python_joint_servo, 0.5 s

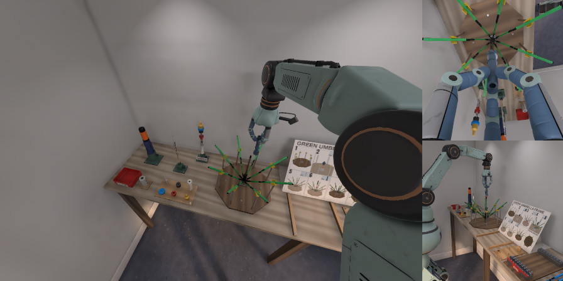R joints -16 23 69 -3 81 -122, 524 142 359, 0 -1 -100, -74 67 0, 10, tips 0 -13 146, 10 7 147, -12 6 148. Torso joints 271. Base. Camera 54 230 740, 72 18 -67, 24 -97 0
arm.servo_j([-0.276, 0.396, 1.209, -0.047, 1.405, -2.126])
arm.gripper.move(0.010)
arm.move_thumb(0.000, -0.013, 0.146)
arm.move_index(0.010, 0.007, 0.147)
arm.move_middle(-0.012, 0.006, 0.148)
torso.move(0.271)
base.move(0.000, 0.000, 0.000)

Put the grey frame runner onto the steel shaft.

arm.servo_j([-0.297, 0.421, 1.196, -0.039, 1.395, -2.145])
arm.gripper.move(0.000)
arm.move_thumb(0.000, -0.005, 0.142)
arm.move_index(-0.002, 0.001, 0.141)
arm.move_middle(0.001, -0.002, 0.141)
